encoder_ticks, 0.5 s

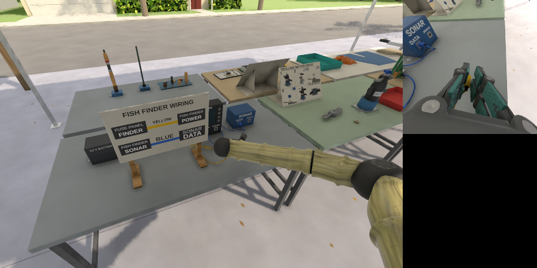R joints 81 13 77 90 30 94 138, 861 64 83, 72 -36 -59, -63 -69 -35, 14. Torso joints 633. Base. Head 21 39. Camera 130 31 753, 73 28 -63, 36 -93 0
2969,2191,2919,3073,2388,3116,3616,14,633,0,0,2048,2287,2492

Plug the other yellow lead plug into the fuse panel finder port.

2950,2232,2935,3198,2295,2959,3670,0,633,0,0,2048,2286,2492
